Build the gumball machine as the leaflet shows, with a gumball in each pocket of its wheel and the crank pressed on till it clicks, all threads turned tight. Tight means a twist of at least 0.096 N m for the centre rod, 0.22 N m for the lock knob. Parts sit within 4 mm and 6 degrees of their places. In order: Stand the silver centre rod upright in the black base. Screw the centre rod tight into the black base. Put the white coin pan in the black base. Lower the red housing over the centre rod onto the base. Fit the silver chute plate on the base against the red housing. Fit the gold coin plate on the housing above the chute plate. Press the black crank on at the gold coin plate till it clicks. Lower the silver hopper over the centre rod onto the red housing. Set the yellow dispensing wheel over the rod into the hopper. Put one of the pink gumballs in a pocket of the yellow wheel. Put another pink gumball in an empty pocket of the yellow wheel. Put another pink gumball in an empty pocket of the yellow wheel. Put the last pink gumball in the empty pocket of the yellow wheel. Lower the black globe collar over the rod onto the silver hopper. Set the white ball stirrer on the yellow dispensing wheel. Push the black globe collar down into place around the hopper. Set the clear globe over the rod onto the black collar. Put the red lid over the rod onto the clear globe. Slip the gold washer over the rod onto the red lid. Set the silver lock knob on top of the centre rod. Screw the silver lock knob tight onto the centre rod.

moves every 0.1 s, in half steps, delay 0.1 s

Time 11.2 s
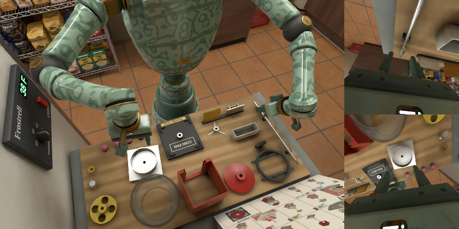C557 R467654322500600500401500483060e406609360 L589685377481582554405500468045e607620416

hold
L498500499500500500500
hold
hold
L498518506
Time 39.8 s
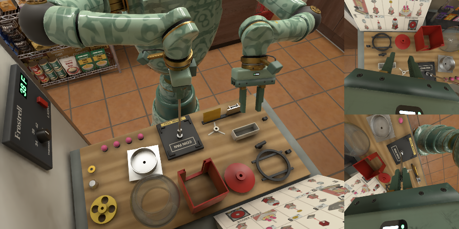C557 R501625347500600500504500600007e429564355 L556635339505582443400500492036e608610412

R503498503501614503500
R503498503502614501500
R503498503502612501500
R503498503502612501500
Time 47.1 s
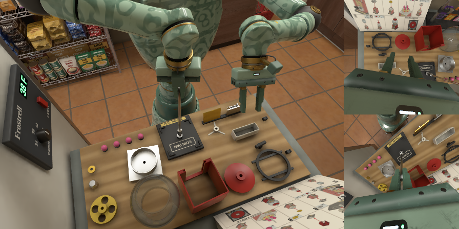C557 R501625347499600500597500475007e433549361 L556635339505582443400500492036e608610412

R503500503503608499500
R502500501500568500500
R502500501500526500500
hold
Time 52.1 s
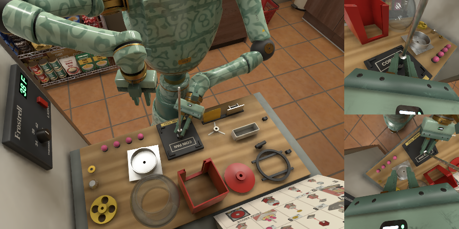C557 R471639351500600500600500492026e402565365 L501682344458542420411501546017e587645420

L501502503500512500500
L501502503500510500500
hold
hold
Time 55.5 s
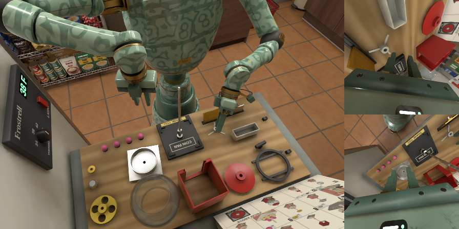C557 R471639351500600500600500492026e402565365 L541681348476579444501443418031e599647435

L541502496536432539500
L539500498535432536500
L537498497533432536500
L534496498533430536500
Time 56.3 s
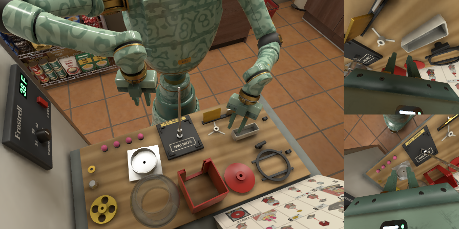C557 R471639351500600500600500492026e402565365 L555680348478590463590504456028e597648432

L523492499531428533500
L523492501532428531500
L522494503530428531500
L522494503531428529500
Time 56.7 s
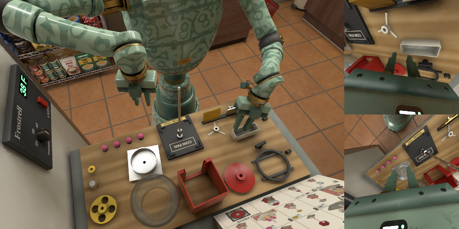C557 R471639351500600500600500492026e402565365 L560679348474592471595530510028e597646430

L521496500533426529500
L521496500533426529500e500494494
L519498500533428529500e501498496
L518502502533428529500e505496497
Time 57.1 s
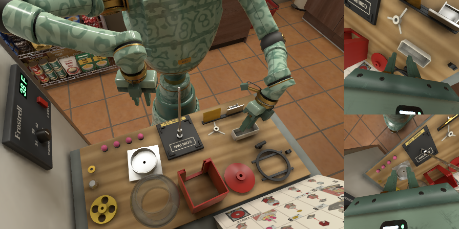C557 R471639351500600500600500492026e402565365 L564678348468592477567539563028e598645429

L519504500533428529500e506494500
L519504500534428530500e506494502
L519506500535428528500
L519510500535430528500
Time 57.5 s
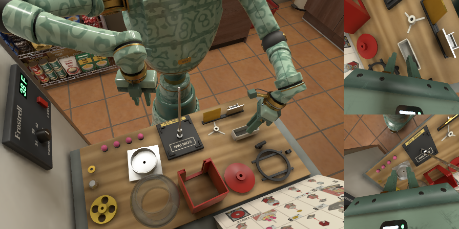C557 R471639351500600500600500492026e402565365 L568679348460590481518528594028e599643429

L519512500535432528500
L516512501533436527500
L513508500527450521500
L508506501518468514500
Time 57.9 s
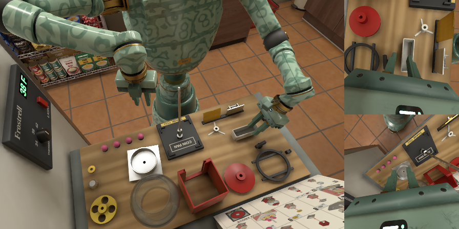C557 R471639351500600500600500492026e402565365 L572682347452586481471504596028e601643430

L504502499508484507500
hold
hold
hold
hold
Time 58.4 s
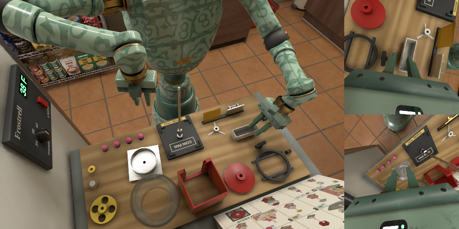C557 R471639351500600500600500492026e402565365 L572682347450585481464500593028e601643430

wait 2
L497520503500504500500
L494538506501508498500
L494542504
L497530501
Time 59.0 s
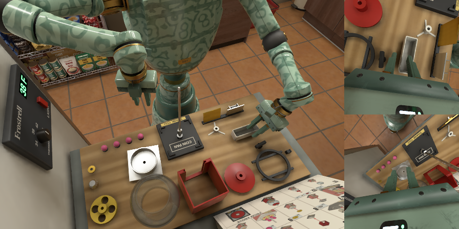C557 R471639351500600500600500492026e402565365 L571688348450585483468500595028e599644430

L497516501
L499504502
hold
L500500500500500500472
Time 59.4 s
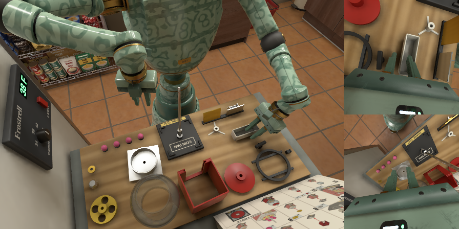C557 R471639351500600500600500492026e402565365 L571690348450585483468500595023e598645430

L500500500
hold
hold
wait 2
L499470502
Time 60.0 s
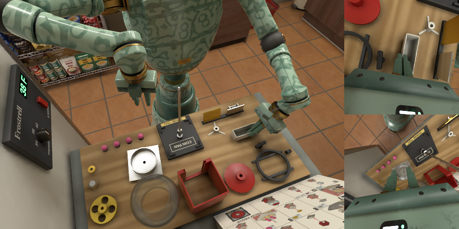C557 R471639351500600500600500492026e402565365 L571690348450585483468500595002e598645430

L494444500e511490497
L467438491e500490485
L434450483e483494474
L403466475e465498464
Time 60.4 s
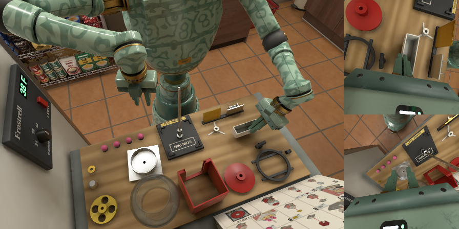C557 R471639351500600500600500492026e402565365 L567680347451585483467500595002e598643427

R498500499 L385482473e450504461
L379490471e440504458
L380490470e434502458
L380490470497500501500
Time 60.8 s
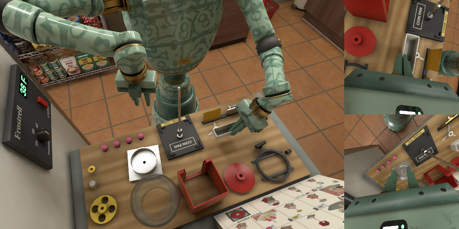C557 R471639351500600500600500492026e402565365 L543677341450585484468499595002e586643418

L379490471
L385494473
L393494474
L418496480
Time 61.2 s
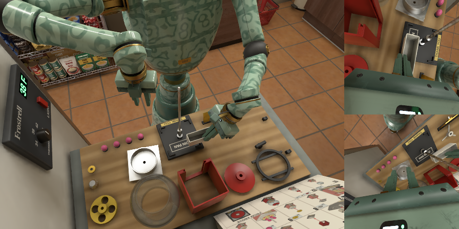C557 R471639351500600500600500492026e402565365 L519676335450585483468500595002e571641409

L449498488
L477498495
hold
hold
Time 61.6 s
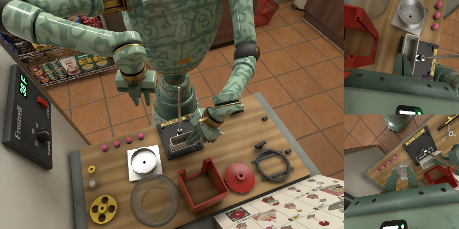C557 R471639351500600500600500492026e402565365 L509675332450585483468500595002e566640407

hold
hold
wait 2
L497524510
L494548519
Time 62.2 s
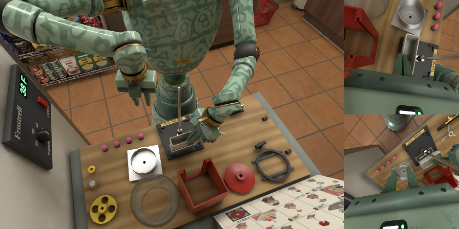C557 R471639351500600500600500492026e402565365 L509677333450585483468500595002e566641408

L494552517499498502500
L496538511
L498520506
hold
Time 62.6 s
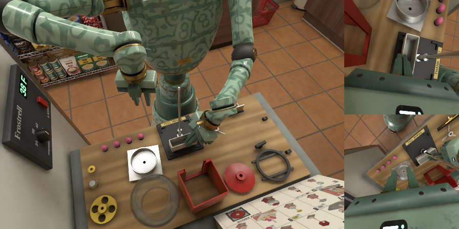C557 R471639351500600500600500492026e402565365 L508686336449584482467500594002e565645411

hold
L500500500
L500502500
L500506500
L500508500
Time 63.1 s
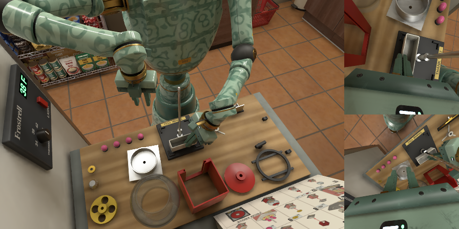C557 R471639351500600500600500492026e402565365 L508686335450584482467500594002e565645411

L500508500
L500498500
hold
hold
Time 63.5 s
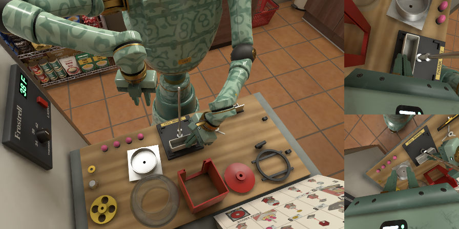C557 R471639351500600500600500492026e402565365 L508687335450584482467500594002e565645411

L501500503
hold
hold
R499498496500498500500 L500500500500500500512
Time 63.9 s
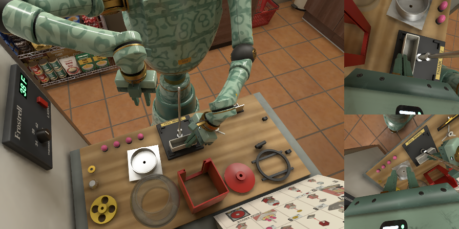C557 R471639351500600500600500492026e402565365 L508687335450584482467500594003e565645411

R493498475500486500500
R486496447500470500500 L501494503
R480494420498456499500 L511468506
R476494404498446499500 L523442507501502498500
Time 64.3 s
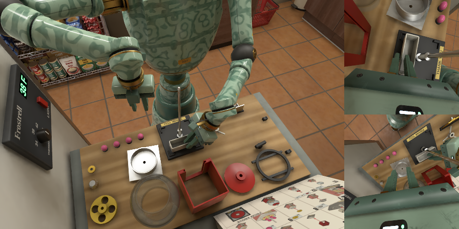C557 R468638338501600500599499516026e401568364 L510683336450585482467500594014e566645412

R476492398498444499500 L532422510499506497500
R476492398497442501500 L535420509493512496503
R477494402497446501500 L527442502479536487500
R480494414497450501500 L518470491467558479504
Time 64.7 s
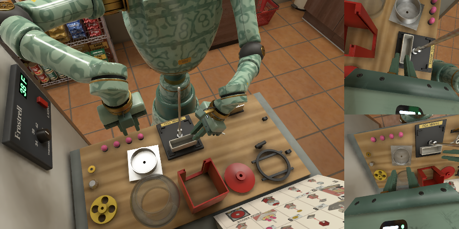C557 R463637320500600500587499549026e404573361 L515670337452586482478508597017e573641410

R485496436498464499500 L511486487462570475500
R491498462498478499500 L509490486462572473500
R495498482497490501500 L507490485462574473500
L506492483463574471504
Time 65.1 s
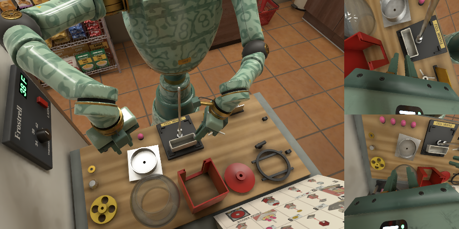C557 R461637311500600500576499565026e407575359 L517668334458589481532533589018e573636406

L499492483463574471500
L495490484466574470500
L494490486467574471500
L498490487468574469504
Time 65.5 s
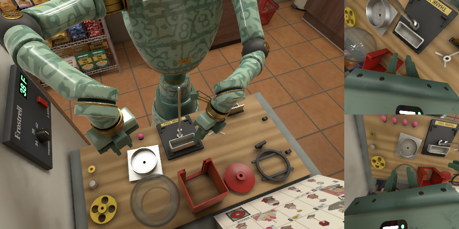C557 R461637310500600500576500565026e407575359 L517666330467592479578539549022e571632403

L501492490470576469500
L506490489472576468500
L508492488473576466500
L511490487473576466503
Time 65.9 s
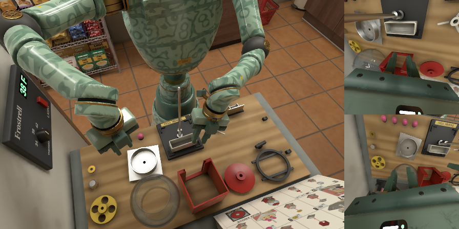C557 R461637310500600500576500565026e407575359 L518664328476594475597523492026e570628400

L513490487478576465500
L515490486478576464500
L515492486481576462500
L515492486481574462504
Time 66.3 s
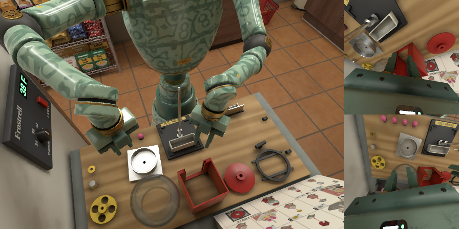C557 R461637310500600500576500565026e407575359 L521663325486595471580494441029e570625398

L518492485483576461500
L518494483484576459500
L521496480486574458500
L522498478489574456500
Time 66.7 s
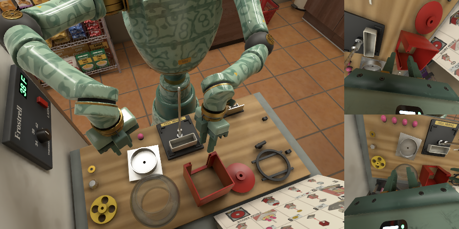C557 R461637311500600500576500565026e407575359 L525662321496594465532468411033e570621397

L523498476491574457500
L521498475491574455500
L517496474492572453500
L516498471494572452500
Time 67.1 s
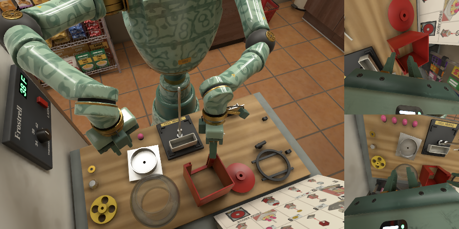C557 R461637311500600500576500565026e407575359 L529661315506591459472462412033e569617395

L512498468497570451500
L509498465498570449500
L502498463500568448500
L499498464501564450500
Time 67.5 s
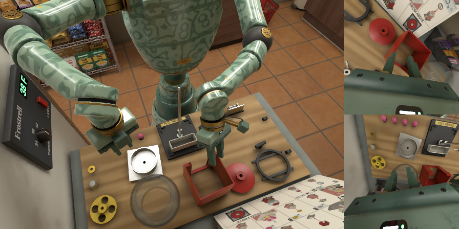C557 R461637311500600500576500565026e407575359 L531661307518586452419486444033e563613393

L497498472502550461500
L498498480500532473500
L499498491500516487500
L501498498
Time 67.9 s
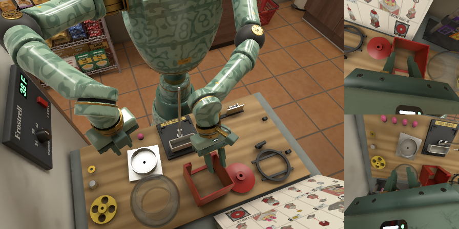C557 R461637310500600500576500565026e407575359 L530661303522583449408501461033e558611392

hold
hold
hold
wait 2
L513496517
